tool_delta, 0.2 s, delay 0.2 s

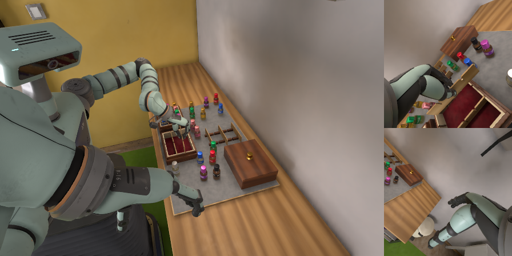R -63 265 137, 0 100 0, 96 0 27, 81, tips 13 -10 103, 18 89 104, 3 90 105. L -79 567 632, 0 100 0, -99 0 -12, 1, tips 13 -32 105, 18 -46 106, 3 -45 105. Base. Camera 685, -4 64 77, 100 7 0

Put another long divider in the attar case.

R500500500 L463504521500499478499t500498499i500501499m500501500 B500500500
